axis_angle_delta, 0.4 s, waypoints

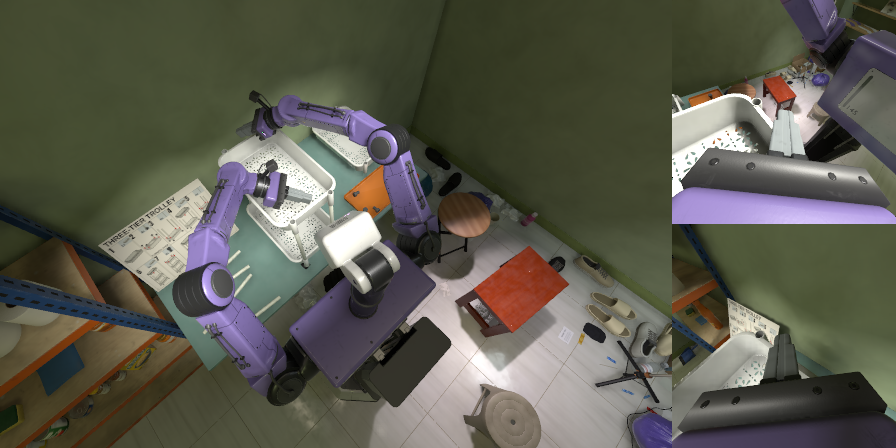R 737 -108 490, 63 63 -45, 71 -70 0, 0. L 388 -104 489, -63 -63 -45, -71 70 0, 0. Base. Camera -21 129 1259, 34 -28 -90, -67 -74 -2

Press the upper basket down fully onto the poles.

right position: -0.2 -0.2 -2.5; rotation: -0.05 0.00 1.00 0.4
left position: -0.1 -0.2 -2.4
base: 0.0 0.0 -0.1
